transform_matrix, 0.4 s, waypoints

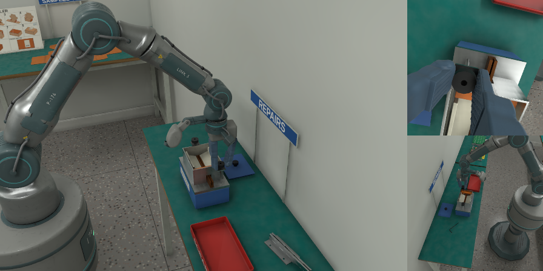R 584 98 157, -1 0 -100, -99 -10 1, 24. Base. Camera 438 -901 898, 9 84 -53, 99 -13 -3
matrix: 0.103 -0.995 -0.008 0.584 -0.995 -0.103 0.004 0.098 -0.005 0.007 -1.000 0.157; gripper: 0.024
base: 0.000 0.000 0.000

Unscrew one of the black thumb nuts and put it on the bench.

matrix: 0.834 -0.551 -0.008 0.589 -0.551 -0.834 0.000 0.089 -0.007 0.004 -1.000 0.158; gripper: 0.021
